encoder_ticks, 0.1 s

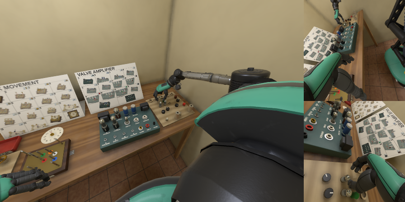R joints 60 73 -77 72 124 -52 -69, 478 -441 93, 0 1 -100, 65 76 0, 30, tips 15 25 124, 24 69 125, 6 69 125, -10 40 66, -22 39 59. L joints 102 93 -118 128 108 -50 -52, 316 242 163, 0 0 -100, -26 97 0, 96, tips 15 12 123, 21 -106 124, 4 -106 125, -13 -107 122, -28 -104 102. Torso joints 384. Base. Head -37 42. Camera 75 -51 588, 58 -45 -68, -60 -80 1
2730,2883,1167,2869,3459,1457,1259,30,15,25,124,24,69,125,6,69,125,-10,40,66,-22,39,59,3203,3101,711,3502,3280,1476,1455,96,15,12,123,21,-106,124,4,-106,125,-13,-107,122,-28,-104,102,384,0,0,2048,1628,2526

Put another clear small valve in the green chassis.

2723,2879,1167,2862,3459,1464,1252,29,15,25,124,24,69,125,6,69,125,-10,40,66,-21,39,59,3203,3102,711,3502,3280,1476,1455,96,15,12,123,21,-106,124,4,-106,125,-13,-107,122,-28,-104,102,384,0,0,2048,1628,2525
